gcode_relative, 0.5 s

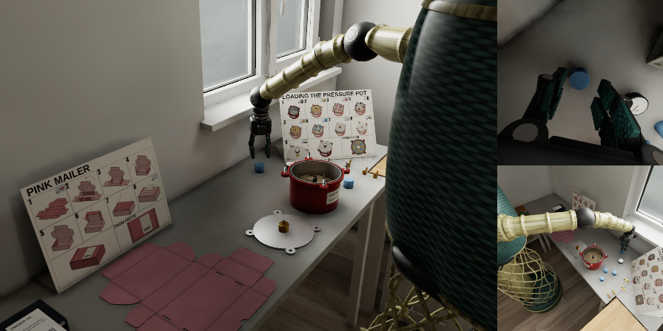R 987 -155 88, 1 0 -100, -43 -90 0, 48. Base. Camera -343 756 810, 76 -49 -44, -54 -84 0

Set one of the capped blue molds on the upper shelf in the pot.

G91 G1 X-1.0 Y1.9 Z-28.9
